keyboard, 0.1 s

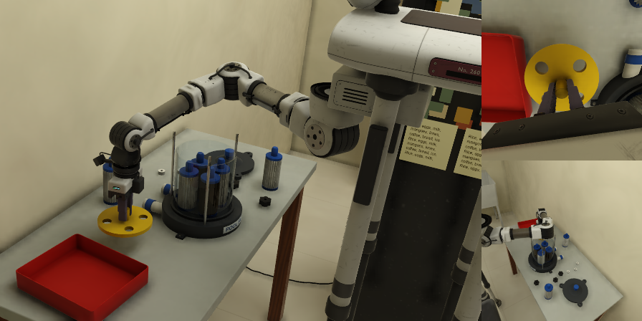R -234 786 1248, -1 100 0, 23 0 97, 21. Base. Camera 880, 4 43 90, 100 -9 0

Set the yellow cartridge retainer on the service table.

> f15 x21
